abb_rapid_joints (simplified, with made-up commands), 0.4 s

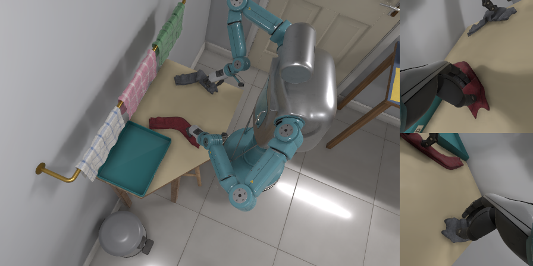R joints 112 30 -132 142 -150 78 -71, 386 -133 855, 6 -14 -99, 96 27 2, 30, tips 15 25 125, 21 69 125, 4 70 125. L joints 67 62 -84 125 43 -45 34, 436 171 819, 3 -3 -100, -75 66 -4, 31, tips 15 -26 124, 21 -73 125, 4 -71 125. Torso joints 259. Base. Camera 463 762 2213, -3 -41 -91, -99 -14 10
T_ROB_R: MoveAbsJ [111.6,30.3,-131.6,141.9,-150.2,78.4,-70.9], v10, fine, tool0;
T_ROB_R: g_MoveTo 30.0;
T_ROB_R: Set_thumb [15.0,24.5,124.7];
T_ROB_R: Set_index [20.9,69.4,125.4];
T_ROB_R: Set_middle [4.0,69.7,124.8];
T_ROB_L: MoveAbsJ [67.0,61.7,-84.2,125.1,43.4,-45.2,33.5], v10, fine, tool0;
T_ROB_L: g_MoveTo 30.8;
T_ROB_L: Set_thumb [15.2,-26.3,124.4];
T_ROB_L: Set_index [21.4,-72.9,124.8];
T_ROB_L: Set_middle [4.3,-71.2,124.7];
Set_torso [259.2];
Set_base [0.0,0.0,0.0];

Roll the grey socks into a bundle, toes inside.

T_ROB_R: MoveAbsJ [107.8,36.4,-131.6,142.7,-158.9,72.1,-88.5], v80, fine, tool0;
T_ROB_R: g_MoveTo 29.6;
T_ROB_R: Set_thumb [15.0,24.6,124.7];
T_ROB_R: Set_index [20.9,68.8,125.6];
T_ROB_R: Set_middle [4.0,69.7,124.7];
T_ROB_L: MoveAbsJ [67.2,61.7,-84.1,125.3,43.5,-45.4,33.6], v10, fine, tool0;
T_ROB_L: Set_thumb [15.2,-26.0,124.4];
T_ROB_L: Set_index [21.4,-73.0,124.8];
T_ROB_L: Set_middle [4.3,-71.1,124.8];
Set_torso [257.7];
